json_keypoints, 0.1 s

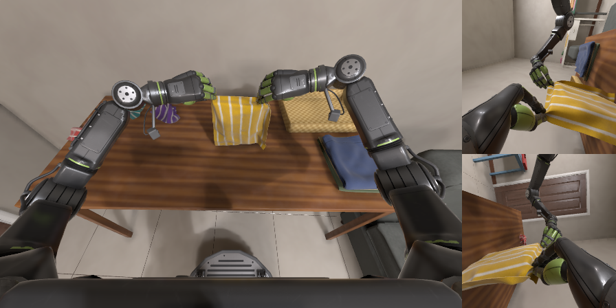R 565 -103 1039, 55 52 -66, -45 84 29, 0, tips 14 42 124, 22 51 126, 4 49 126, -13 47 122, -28 49 109. L 566 65 1049, 67 -52 -52, 25 83 -50, 0, tips 16 -40 125, 21 -53 127, 9 -52 126, -13 -47 122, -28 -49 110. Base. Head 0 52. Camera 99 0 1352, 61 0 -79, 0 -100 0
{"right": {"points": [499.6, -165.6, 1117.9, 569.8, -111.9, 1036.2, 560.8, -95.0, 1042.0], "thumb": [14.2, 42.2, 124.0], "index": [22.2, 51.4, 126.0], "middle": [4.3, 49.1, 125.6], "ring": [-12.7, 46.6, 121.8], "little": [-27.8, 49.1, 109.3]}, "left": {"points": [485.6, 127.4, 1111.9, 569.0, 73.2, 1044.0, 563.9, 56.6, 1054.0], "thumb": [16.1, -39.8, 125.0], "index": [21.4, -53.3, 126.5], "middle": [8.6, -51.7, 125.6], "ring": [-12.6, -46.8, 122.0], "little": [-28.0, -49.4, 109.6]}, "base": [0.0, 0.0, 0.000], "head": [0.000, 0.906]}

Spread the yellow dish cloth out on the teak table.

{"right": {"points": [479.6, -165.6, 1109.1, 549.4, -111.9, 1027.0, 540.2, -94.6, 1033.0], "thumb": [22.2, 84.7, 96.2], "index": [17.6, 23.8, 111.1], "middle": [4.8, 35.6, 117.4], "ring": [-12.7, 46.5, 121.8], "little": [-27.7, 49.1, 109.4]}, "left": {"points": [465.5, 128.3, 1103.6, 548.2, 73.6, 1035.2, 543.1, 57.0, 1045.3], "thumb": [22.3, -85.6, 96.3], "index": [18.3, -23.8, 111.1], "middle": [4.9, -38.9, 117.7], "ring": [-12.6, -47.5, 122.0], "little": [-27.9, -49.4, 109.6]}, "base": [-0.1, 0.0, 0.000], "head": [0.002, 0.905]}
